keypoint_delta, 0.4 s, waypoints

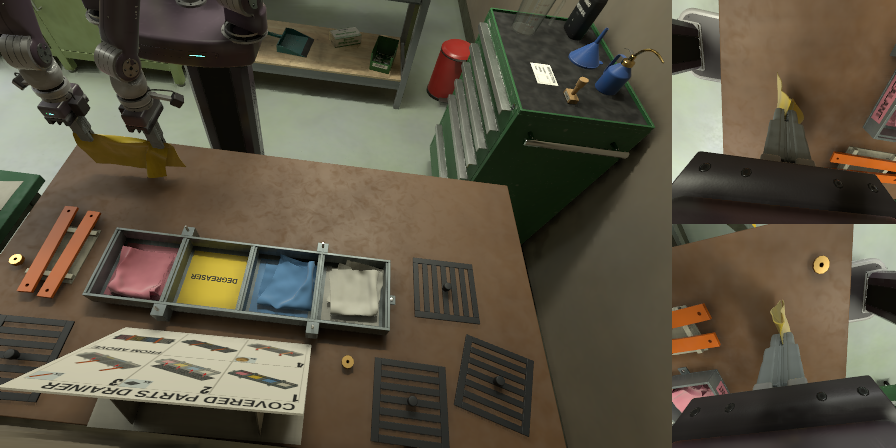R -590 671 656, 0 100 0, 9 0 100, 2. L -409 670 644, 0 100 0, -9 0 -100, 3. Base. Camera 812, 7 85 53, 100 -8 0

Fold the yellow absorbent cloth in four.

R510490540500500504500500496 L510500539501500506499500498 B500500500
